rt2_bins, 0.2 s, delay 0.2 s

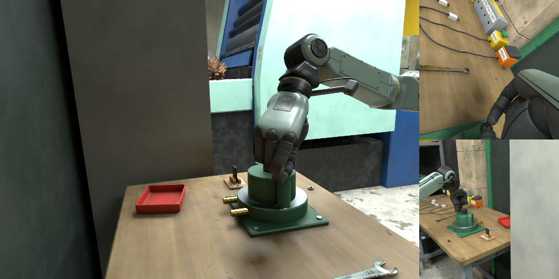R 691 155 915, 8 -7 -99, 68 74 0, 0, tips 22 42 129, 24 69 130, 8 53 78, -13 51 69. Camera 896 643 1110, -14 -97 -21, -99 15 -5

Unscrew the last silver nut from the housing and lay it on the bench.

0 128 127 128 127 127 76 249 129 127 128 127 129 128 128 128 128 128 128 128
